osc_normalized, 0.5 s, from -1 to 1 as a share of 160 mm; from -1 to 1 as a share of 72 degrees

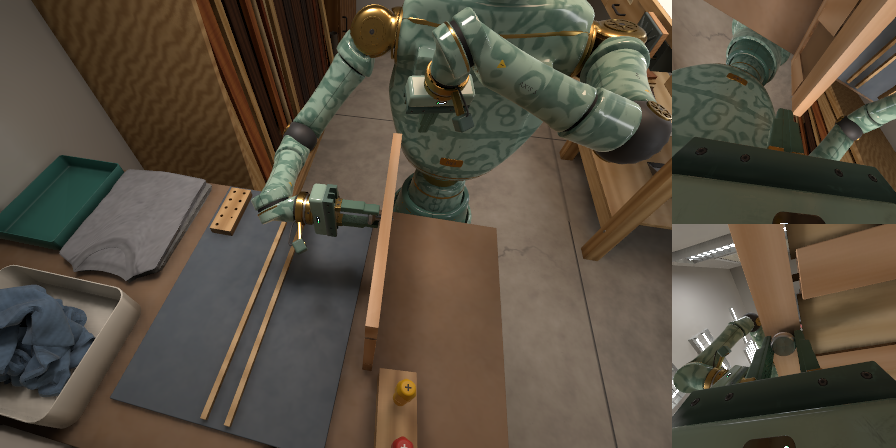R 476 -160 1032, -6 100 4, 1 4 -100, 30. L 293 -96 1124, -32 -13 -94, 30 -95 3, 0. Base. Camera 893 -108 1569, -57 -18 -80, -25 97 -3

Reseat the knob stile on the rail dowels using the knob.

[0.000, -0.002, 0.000, 0.000, 0.000, 0.000, 1.00, -0.128, -0.233, -0.163, 0.028, 0.003, -0.166, 1.00, 0.000, 0.000, 0.000]
